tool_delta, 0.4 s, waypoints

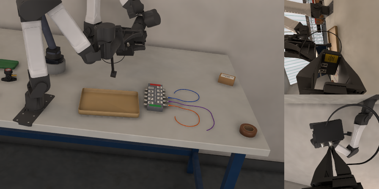R -26 521 1278, 20 -5 98, -95 24 20, 8. L -38 568 1315, -26 40 -88, 28 90 33, 49. Camera 693, 6 51 86, 99 -11 0

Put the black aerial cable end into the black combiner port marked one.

R499504500542501515495 L500500500501501499495
